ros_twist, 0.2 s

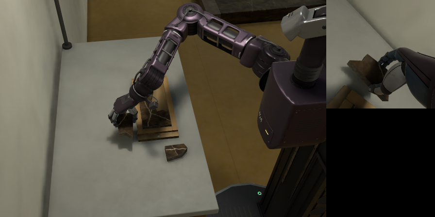R 543 -161 75, 1 0 -100, 100 8 1, 49, tips 12 8 104, 20 70 105, 5 71 105, -8 35 47, -18 35 43. Base. Camera 516 670 1034, -9 -67 -74, -99 12 0

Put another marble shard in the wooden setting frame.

twist: {linear: {x: -0.205, y: -0.203, z: -0.002}, angular: {x: 0.01, y: -0.01, z: 0.20}}
gripper: {position: 0.034}
thumb: {thumb_x: 0.000, thumb_y: 0.000, thumb_z: 0.000}
index: {index_x: 0.000, index_y: 0.000, index_z: 0.000}
middle: {middle_x: 0.000, middle_y: 0.000, middle_z: 0.000}
ring: {ring_x: 0.000, ring_y: 0.000, ring_z: 0.000}
little: {little_x: 0.000, little_y: 0.000, little_z: 0.000}
cmd_vel: {linear: {x: 0.000, y: 0.000}, angular: {z: 0.00}}
